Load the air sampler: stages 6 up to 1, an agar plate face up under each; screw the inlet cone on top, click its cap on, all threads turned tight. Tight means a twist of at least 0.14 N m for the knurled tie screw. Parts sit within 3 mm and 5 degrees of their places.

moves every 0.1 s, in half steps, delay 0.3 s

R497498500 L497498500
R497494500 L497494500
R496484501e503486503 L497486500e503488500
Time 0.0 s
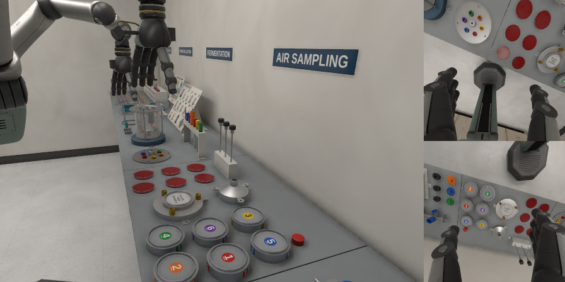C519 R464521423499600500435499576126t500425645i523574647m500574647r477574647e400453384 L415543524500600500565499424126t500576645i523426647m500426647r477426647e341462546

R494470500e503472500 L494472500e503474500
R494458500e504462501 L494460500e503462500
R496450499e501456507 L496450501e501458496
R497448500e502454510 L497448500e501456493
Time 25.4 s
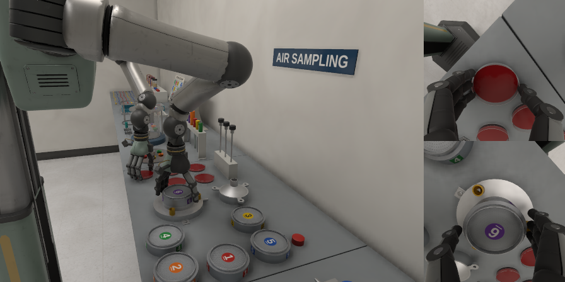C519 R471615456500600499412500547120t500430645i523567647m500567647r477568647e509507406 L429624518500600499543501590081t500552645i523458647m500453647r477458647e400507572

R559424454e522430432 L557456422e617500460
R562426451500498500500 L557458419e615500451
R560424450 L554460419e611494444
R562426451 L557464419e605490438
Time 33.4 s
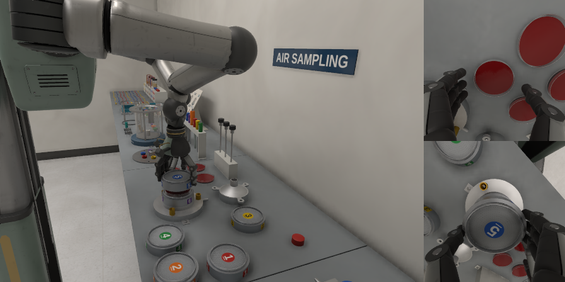C519 R471602458500600499410500543102t500440646i523556647m500559647r477554647e510500405 L466619502499600499543502590101t500560645i523442647m500442647r477442647e437506557

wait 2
L500498497
hold
R497504497 L497502497
R499516496 L497508497
R500524497 L497516497
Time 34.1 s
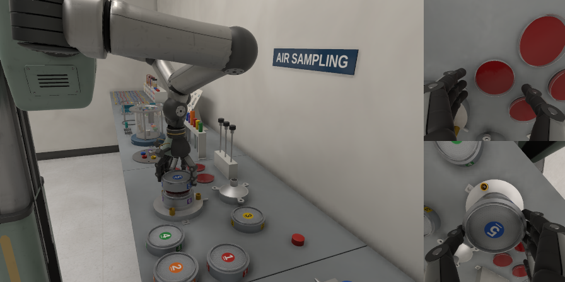C519 R471602457500600499410500543102t500440646i523556647m500559647r477554647e510500405 L466619502499600499543502590101t500560645i523442647m500442647r477442647e437506556

R499528499 L499522496
R499526499t500511501i500495501m500492501r500495501 L499522496t500496500i500502500m500503500r500502500
R499516496t500499500i500500501m500500501r500500501 L497514497t500492500i500506500m500507500r500506500
R499506499i500501500m500501500r500501500 L499506499t500489500i500509500m500510500r500509500
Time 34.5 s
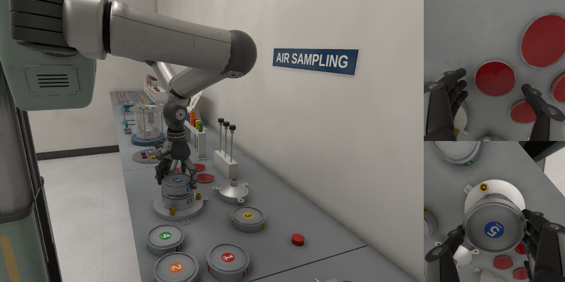C519 R471606457500600499410500543102t500440646i523556647m500559647r477554647e510502405 L466621502499600499543502590101t500560645i523442647m500442647r477442647e437507556

R499500499 Lt500490500i500511500m500511500r500511500
Rt500500501i500501500m500501500r500501500 Lt500493500i500511500m500511500r500511500
Rt500499500i500501500r500501500 Lt500505500i500499500m500501500r500499500
Rt500496500i500505500m500505500r500506500 Lt500501500i500497500m500502500r500498500
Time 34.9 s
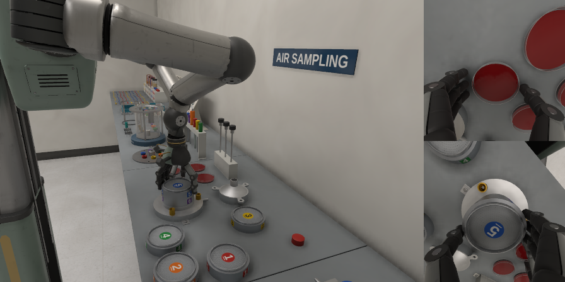C519 R471610457500600499410500543106t500438645i523557648m500561647r477556648e509505405 L466625501499600499543501590089t500554645i523447647m500448647r477447647e438510555

Rt500492500i500509500m500508500r500510500 Lt500496501i500499500m500503500r500499500
Rt500494499i500508499m500506500 Lt500489500i500506500m500509500r500506500
Rm500502500r500506499 Lt500489500
Ri500502499m500499500 Lt500490500i500506500m500511500r500506500
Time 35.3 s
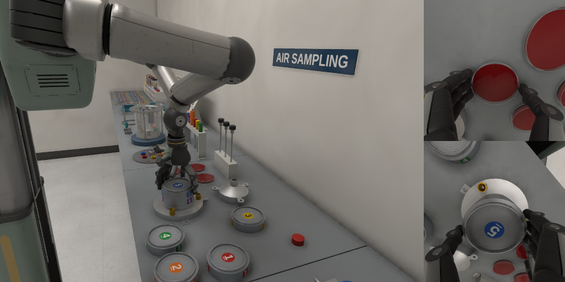C519 R471610457500600499410500543109t500436646i523559648m500563647r477558647e509505405 L466625501500600499543501590085t500554645i523452647m500451647r477452647e438510555

R497490497 L497492497t500490500i500505500m500512500
R497476497 L497480497
R498464490t500498500i500502500m500502500r500502500 L501460493
R497456472 L504436484e513460501
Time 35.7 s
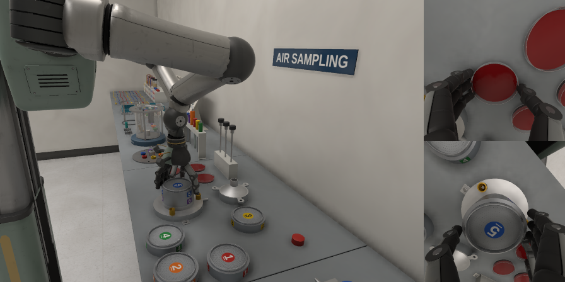C519 R471610457500600499410500543120t500431645i523567647m500568647r477567647e509505405 L466625501500600499543501590082t500551645i523455647m500451646r477456647e438510555

R495464445i500502500r500502500 L505422472
R492484417 L505416460
R490500398e517496422 L506420450
R489508391e513500415 L511428438
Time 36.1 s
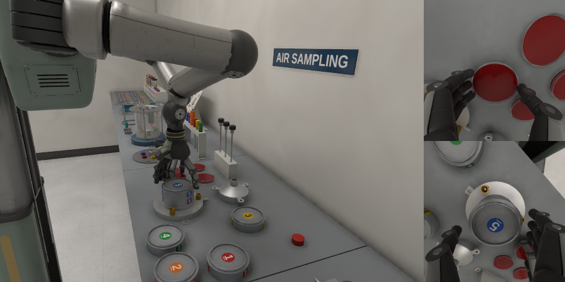C519 R471603455500600499410500543122t500429645i523569647m500569647r477569647e511501402 L466617500500600498543502590081t500551645i523456647m500452647r477457647e438505556

R493520395e509510408 L513448423
R499536407e500524408 L515472414
R499546418e493530418 L516492406
R492552428e489532425 L516500404e564506417
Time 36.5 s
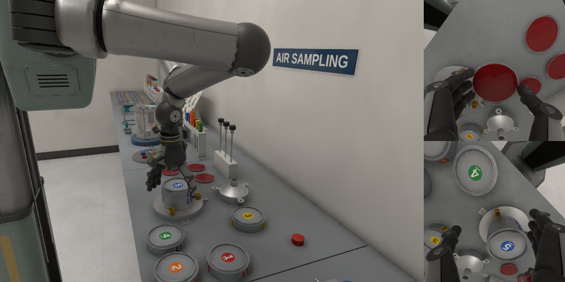C519 R469602434500600500410500543123t500429645i523570647m500570647r477570647e514500387 L468600490500600498543501590081t500551645i523456647m500452647r477457647e445496552

R488544444 L512504414e556488417
R488528463 L509504428e543488427
R490512482 L506504448e526498450
L504504470e512508473
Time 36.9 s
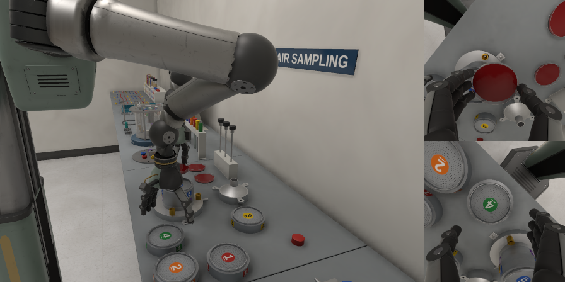C519 R469611416500600500410500543123t500429645i523570647m500570647r477570647e513506368 L472597470499600499543501590081t500551645i523456647m500452647r477457647e459496535

L500502489e504506490
L499500499
hold
hold
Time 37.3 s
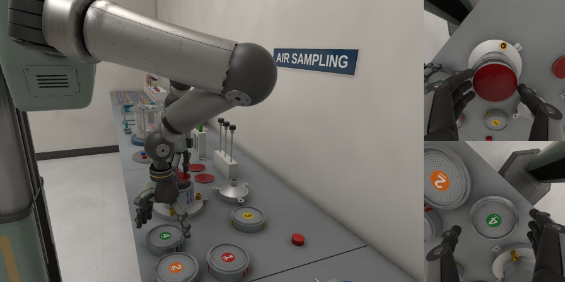C519 R467615410500600500410500543123t500429645i523570647m500570647r477570647e512509363 L474598457499600499543501590081t500551645i523456647m500452647r477457647e466495523

R499500499
hold
L497500503
L496500504
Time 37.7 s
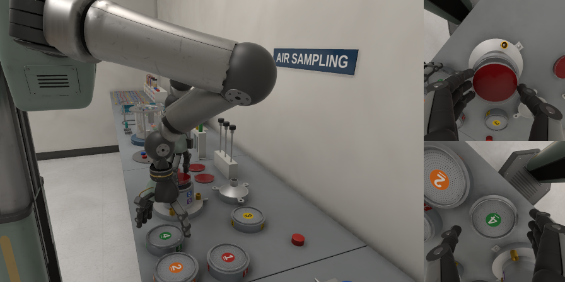C519 R467615411500600500410500543123t500429645i523570647m500570647r477570647e512509363 L474598457499600499543501590081t500551645i523456647m500452647r477457647e466495523

hold
hold
hold
R497508500 L496506501
